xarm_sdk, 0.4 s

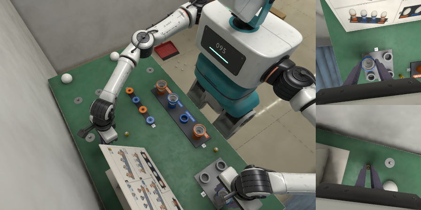R 662 -44 36, 20 2 -98, 10 -99 0, 15. L 378 388 79, 0 0 -100, 0 -100 0, 53. Base. Camera 639 329 848, -30 -44 -85, -84 54 1
right.set_servo_cartesian([661.6, -43.8, 35.8, 179.8, -11.5, 5.9])
right.set_gripper_position(103)
left.set_servo_cartesian([378.3, 388.0, 78.7, -179.9, 0.0, -0.2])
left.set_gripper_position(354)
base.move(0.0, 0.0, 0.0)

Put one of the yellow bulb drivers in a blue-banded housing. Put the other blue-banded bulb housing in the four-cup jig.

right.set_servo_cartesian([661.5, -45.2, 51.7, 180.2, -11.1, 5.5])
right.set_gripper_position(3)
left.set_servo_cartesian([378.5, 387.1, 107.3, -179.9, 0.0, -0.2])
left.set_gripper_position(288)
base.move(-0.1, 0.0, 0.0)
